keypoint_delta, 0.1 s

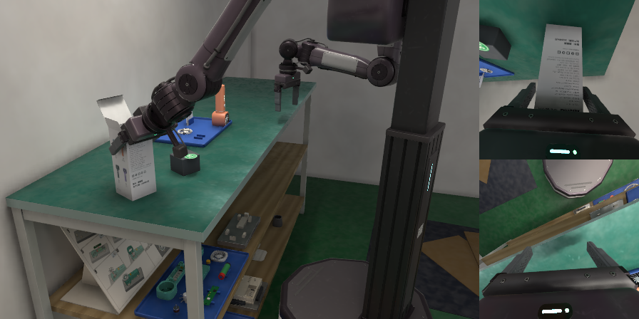R 179 412 1572, 0 100 0, -62 0 -79, 110. L -254 343 946, -58 62 53, -67 0 -74, 92. Base. Camera 473, 0 38 93, 100 0 0

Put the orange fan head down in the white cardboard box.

R501500500499500500499500500 L500500500491500490509500509 B500500500
